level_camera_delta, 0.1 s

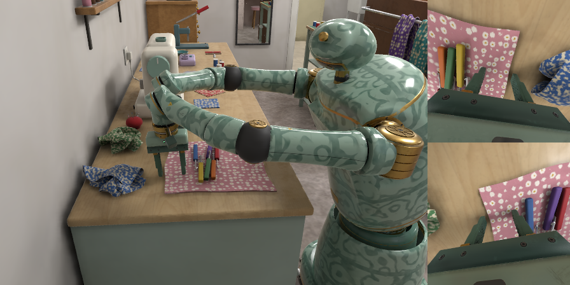R -126 532 1011, 7 100 1, 100 -7 5, 56. L -120 530 860, 7 100 0, -100 7 -5, 56. Base. Camera 686, 0 46 89, 100 0 0

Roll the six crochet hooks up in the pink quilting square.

R500509500500500500500 L500509500 B500500500
